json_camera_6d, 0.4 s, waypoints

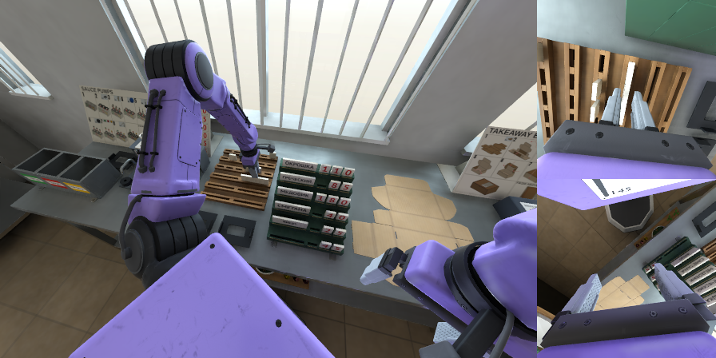R 197 179 260, 0 63 78, -73 -53 43, 94. L -58 -28 805, 13 65 75, -21 76 -62, 22. Base. Head 43 51. Camera 695, 0 -63 -78
{"right": {"position": [0.197, 0.179, 0.260], "rotation": [-0.684, 0.567, -0.459, -0.730, -0.533, 0.429], "gripper": 0.094}, "left": {"position": [-0.058, -0.028, 0.805], "rotation": [0.969, 0.079, -0.236, -0.212, 0.758, -0.617], "gripper": 0.022}, "base": [0.000, 0.000, 0.000], "head": [0.753, 0.892]}

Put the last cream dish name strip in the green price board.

{"right": {"position": [0.197, 0.179, 0.260], "rotation": [-0.684, 0.567, -0.459, -0.730, -0.533, 0.428], "gripper": 0.094}, "left": {"position": [-0.058, -0.003, 0.834], "rotation": [0.969, 0.079, -0.236, -0.212, 0.758, -0.616], "gripper": 0.022}, "base": [0.000, 0.000, 0.000], "head": [0.753, 0.892]}
